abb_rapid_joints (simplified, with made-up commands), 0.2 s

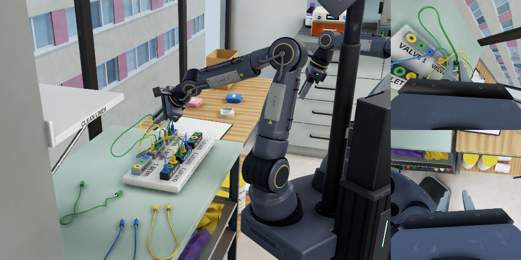R joints -22 -18 -15 112 -11 70 -38, 332 -239 212, 26 27 -93, 71 -71 0, 30. L joints -81 36 -107 114 39 26 27, 487 314 194, 67 23 -71, 74 -34 58, 12. Torso joints 411. Base. Camera -786 1046 788, 75 -53 -40, -58 -82 -1
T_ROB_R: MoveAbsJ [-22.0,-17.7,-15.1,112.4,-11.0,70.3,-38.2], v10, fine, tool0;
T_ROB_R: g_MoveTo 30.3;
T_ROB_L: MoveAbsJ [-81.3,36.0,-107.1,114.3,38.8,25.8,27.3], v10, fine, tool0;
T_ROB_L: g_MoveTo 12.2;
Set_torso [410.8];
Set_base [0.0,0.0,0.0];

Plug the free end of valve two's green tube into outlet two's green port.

T_ROB_R: MoveAbsJ [-22.0,-17.8,-15.1,112.5,-11.1,70.2,-38.1], v10, fine, tool0;
T_ROB_L: MoveAbsJ [-92.5,37.6,-115.0,121.3,32.7,24.2,18.6], v300, fine, tool0;
T_ROB_L: g_MoveTo 0.0;
Set_base [-0.1,0.1,0.0];
